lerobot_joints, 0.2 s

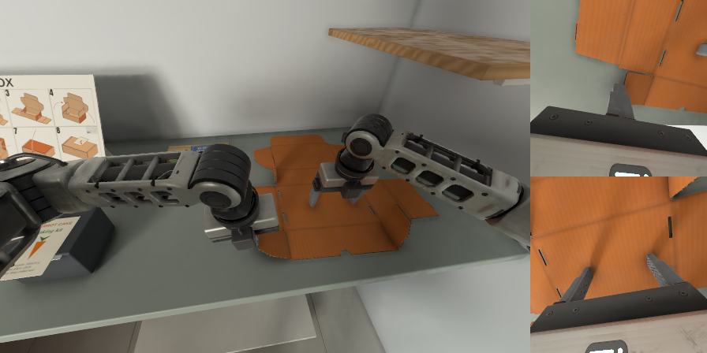R joints 67 33 -68 98 63 -92 47, 497 -126 17, 22 4 -97, 19 -98 0, 95. L joints 72 32 -78 127 65 -95 104, 352 56 35, 23 -11 -97, 20 -97 15, 0. Torso joints 344. Base. Head 6 40. Camera 122 9 392, 76 7 -64, 10 -100 0
{"right_j1.pos": 67.1, "right_j2.pos": 33.2, "right_j3.pos": -67.8, "right_j4.pos": 97.9, "right_j5.pos": 62.6, "right_j6.pos": -92.4, "right_j7.pos": 46.9, "right_grip.pos": 87, "left_j1.pos": 72.2, "left_j2.pos": 31.6, "left_j3.pos": -78.5, "left_j4.pos": 127.5, "left_j5.pos": 65.3, "left_j6.pos": -95.1, "left_j7.pos": 104.1, "left_grip.pos": 0, "t1.pos": 344.4, "forward.pos": 0.0, "left.pos": 0.0, "turn_left.pos": 0.0, "pan.pos": 5.6, "tilt.pos": 40.0}

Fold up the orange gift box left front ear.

{"right_j1.pos": 65.9, "right_j2.pos": 32.9, "right_j3.pos": -68.7, "right_j4.pos": 97.0, "right_j5.pos": 62.1, "right_j6.pos": -91.4, "right_j7.pos": 46.7, "right_grip.pos": 87, "left_j1.pos": 69.2, "left_j2.pos": 34.9, "left_j3.pos": -74.7, "left_j4.pos": 129.2, "left_j5.pos": 63.0, "left_j6.pos": -86.6, "left_j7.pos": 103.2, "left_grip.pos": 0, "t1.pos": 343.5, "forward.pos": 0.0, "left.pos": 0.0, "turn_left.pos": 0.0, "pan.pos": 5.6, "tilt.pos": 40.0}
